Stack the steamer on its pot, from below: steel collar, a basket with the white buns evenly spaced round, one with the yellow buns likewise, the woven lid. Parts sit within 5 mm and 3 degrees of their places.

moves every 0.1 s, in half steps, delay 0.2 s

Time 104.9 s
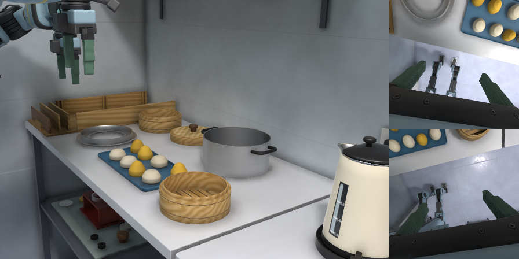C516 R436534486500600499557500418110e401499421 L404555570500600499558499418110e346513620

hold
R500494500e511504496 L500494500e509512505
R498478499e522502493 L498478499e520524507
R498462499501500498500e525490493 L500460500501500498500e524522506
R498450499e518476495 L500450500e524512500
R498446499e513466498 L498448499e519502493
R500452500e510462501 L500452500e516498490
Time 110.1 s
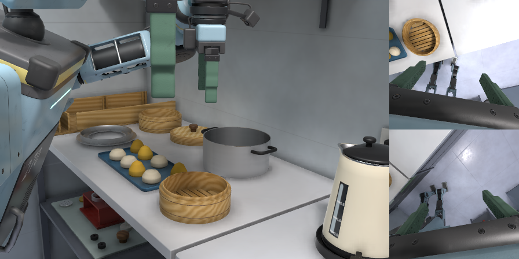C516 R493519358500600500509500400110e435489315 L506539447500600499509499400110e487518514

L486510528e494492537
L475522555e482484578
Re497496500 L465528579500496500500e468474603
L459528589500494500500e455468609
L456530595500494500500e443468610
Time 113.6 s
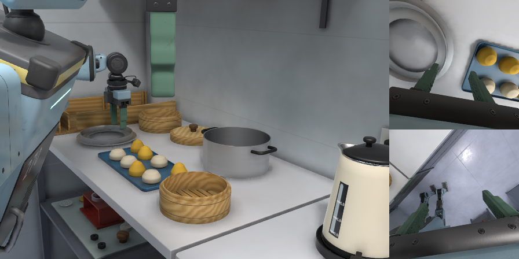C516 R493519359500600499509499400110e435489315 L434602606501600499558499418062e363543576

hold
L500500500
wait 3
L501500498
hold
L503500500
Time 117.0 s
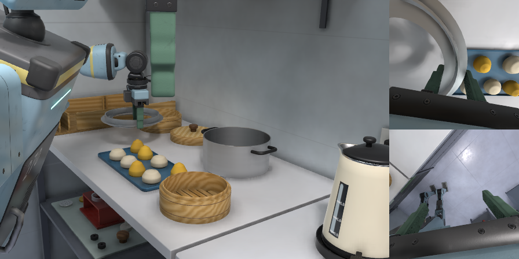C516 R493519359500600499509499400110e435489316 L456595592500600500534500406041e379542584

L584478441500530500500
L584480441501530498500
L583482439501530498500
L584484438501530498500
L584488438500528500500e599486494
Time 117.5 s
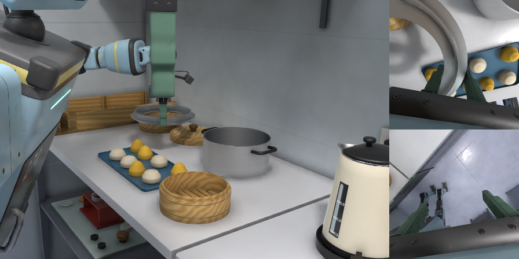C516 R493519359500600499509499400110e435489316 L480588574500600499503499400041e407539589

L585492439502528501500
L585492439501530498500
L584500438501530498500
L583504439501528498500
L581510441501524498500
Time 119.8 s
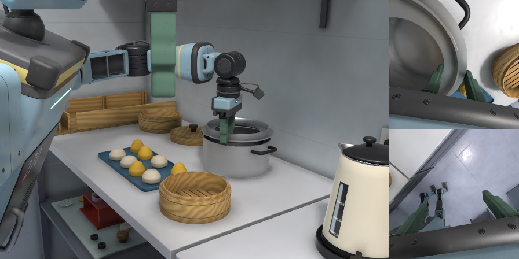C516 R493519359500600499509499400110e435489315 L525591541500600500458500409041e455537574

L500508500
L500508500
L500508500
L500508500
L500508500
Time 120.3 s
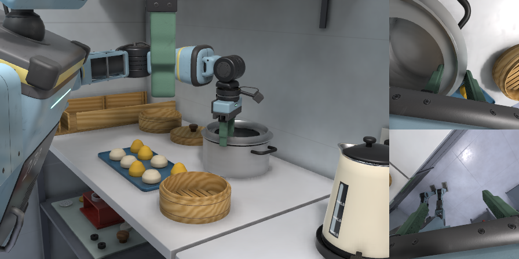C516 R493519359500600499509499400110e435489315 L524594541500600500458500409041e455538574

L500508500501500498500
L500506500
hold
L500498500
hold
hold
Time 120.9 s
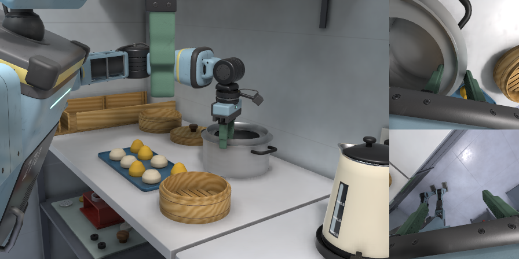C516 R493519359500600499509499400110e435489315 L524595541500600501458501409041e455539574

hold
hold
hold
L500500500500500500517
hold
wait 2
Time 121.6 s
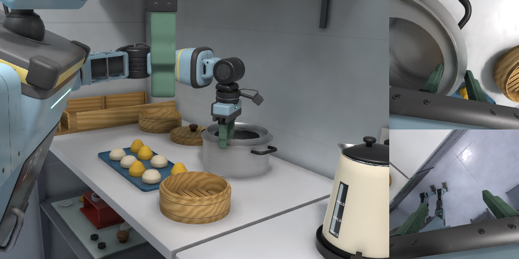C516 R493519359500600499509499400110e435489315 L524595540500600500458500409058e454539574

L500484500
L500454500
L492442488500496500478
L474450466500488500500
L457472446500480500500
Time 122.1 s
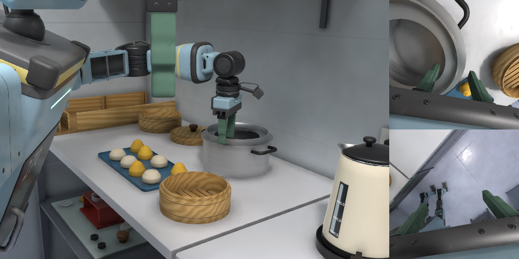C516 R493519359500600499509499400110e435489315 L524589540500600500459500409058e454537574

L447490433500470500500
L443510426500464500500e495494503
L443522426499464502500
L446532428497464500500
L447546433497462500500
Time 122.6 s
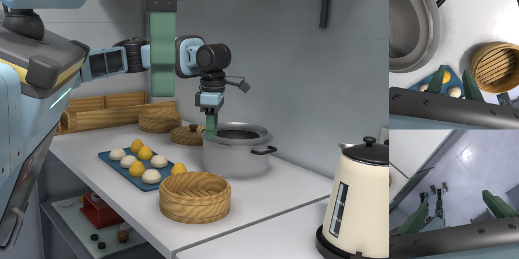C516 R493519359500600499509499400110e434489315 L510586522500600500485501401036e453534575

L458552447499468502500
L475554468499480502500
L488542484500490500500
hold
hold
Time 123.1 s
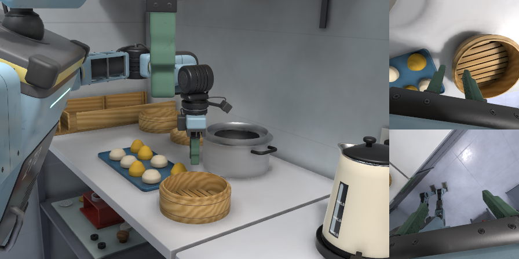C516 R493519359500600499509499400110e435489315 L500598510500600500508500400036e455539573

L500500500
hold
hold
hold
L502500501
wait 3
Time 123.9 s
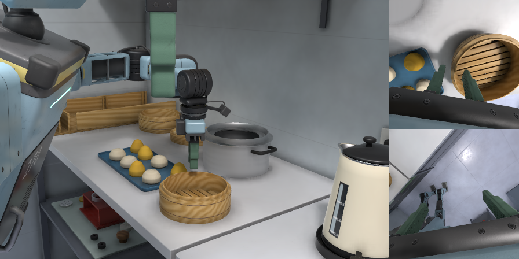C516 R493519359500600499509499400110e435489315 L500599510500600500509500400036e455540573

L497532500498500499500
L497560500498500499489
L499562502
L500546500e503514497
L500526500e501506498
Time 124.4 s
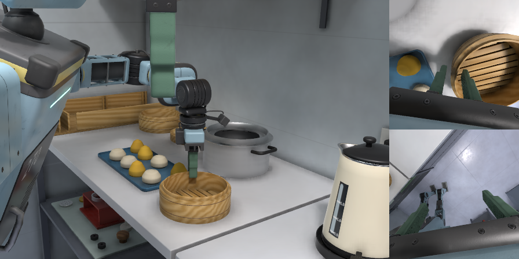C516 R493519359500600499509499400110e435489315 L500608510500600499509499400025e455545573

Le501500498
L500500500
L500500500500500500475
hold
hold
hold
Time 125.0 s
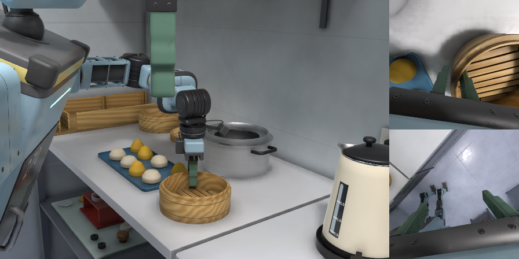C516 R493519359500600499509499400110e435489315 L500612510500600499509499400018e455545573

L500494500
L502468501
L503436505
L507412517
L512402529
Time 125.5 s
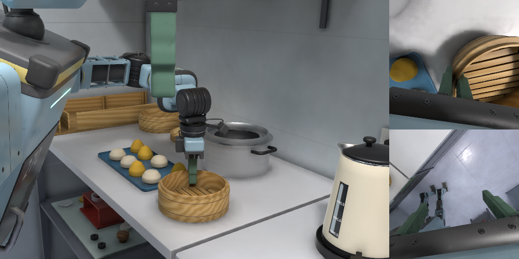C516 R493519359500600499509499400110e435489315 L500609510500600499509499400009e455544573

L522406548499498502500
L530418566e477466514
L535432581500496500500e474472514
L537446588e475482513
L540458594e481488510
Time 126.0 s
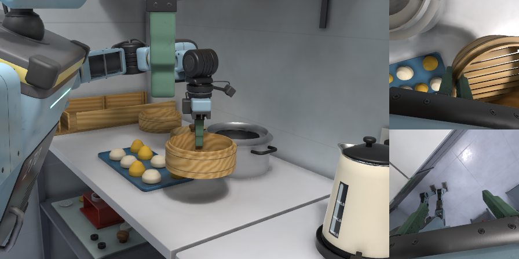C516 R493519359500600499509499400110e435489315 L505585521500600499509499400009e451535576

L543472599500498500500e485496508
L545482601e495500503
L543488602e500498500
L545496601500498500500e507500495
L546504602e514498491
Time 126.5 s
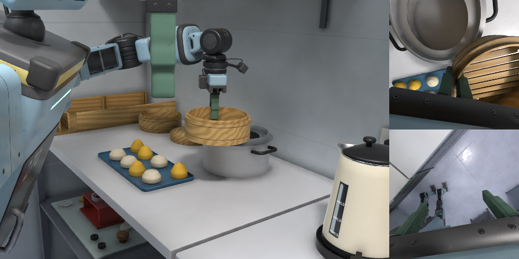C516 R493519359500600499509499400110e435489316 L517575550500600499512499401009e447532578

L545514601501498498500
L543520594
L536526577
L526526555
L515516529
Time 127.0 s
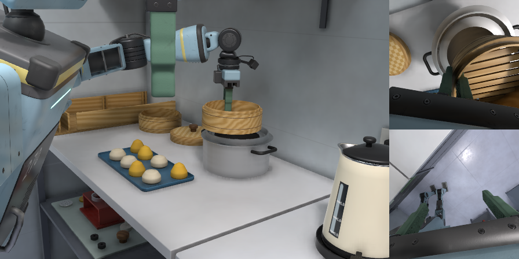C516 R493519359500600499509499400110e435489315 L528577574500600499513499401009e451533576

hold
L501500498
hold
L498500499497498500500
hold
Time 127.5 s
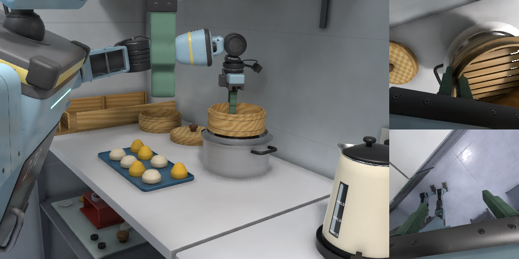C516 R493519359500600499509499400110e435489315 L532581582501600500513500401009e455534573

L501500498
L506502500
L507504498500502500500
L504508498
L500510500
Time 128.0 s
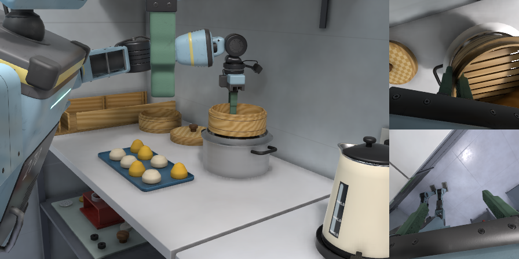C516 R493519359500600499509499400110e435489315 L532581582500600499514499401009e455534573

L499510502
L500508500
L500510500
L500510500
L500510500
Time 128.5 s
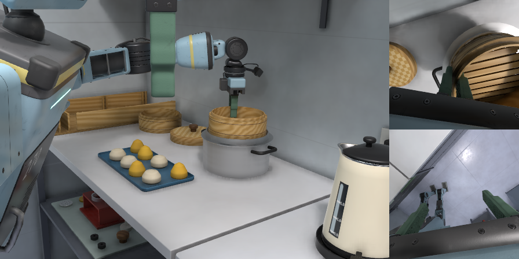C516 R493519359500600499509499400110e435489315 L532584582500600500513500401009e456535573

L500508497
L498508499
L500506500
L500506500
L500500500
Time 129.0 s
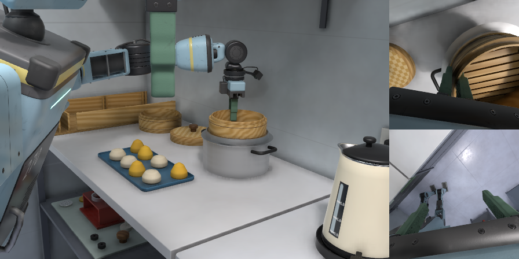C516 R493519359500600499509499400110e435489315 L532586582501600500513500401009e455536573

hold
hold
hold
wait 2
L500500500500500500521
hold
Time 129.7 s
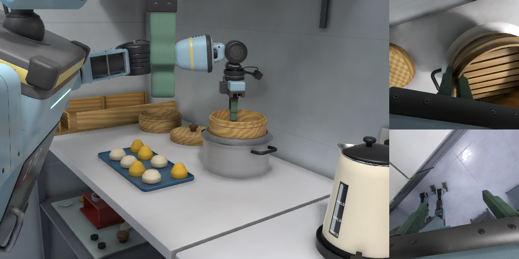C516 R493519359500600499509499400110e435489315 L532586582501600500513500401009e455536573

hold
hold
L498498499
L498476499
L500448500
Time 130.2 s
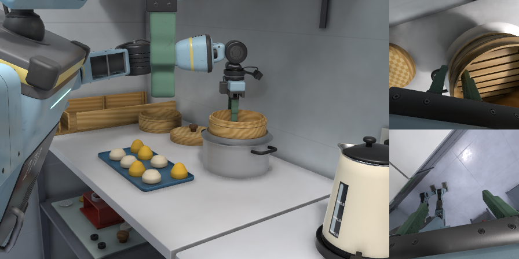C516 R493519359500600499509499400110e435489315 L532586582501600500513500401030e455536573

L491432498
L476434497
L446454495
L414480491500500503532
L397504490e403508550
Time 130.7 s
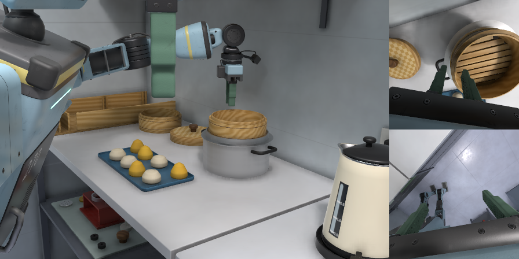C516 R493519359500600499509499400110e435489315 L527571581501600500513500401030e450532576

L394516487
L394524484499502502500
L396530485
L397534487
L400536487
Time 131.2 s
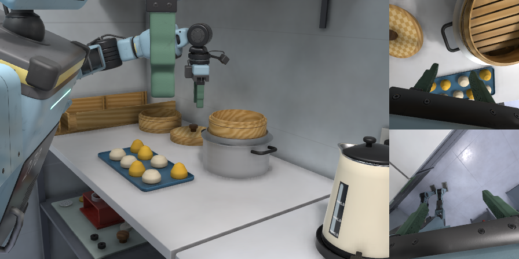C516 R493519359500600499509499400110e435489315 L499575577500600500512500401062e423536587

L398538485499502502500
L400538487
L401540488
L401542488500502500500e397514487
L403544486e398518480
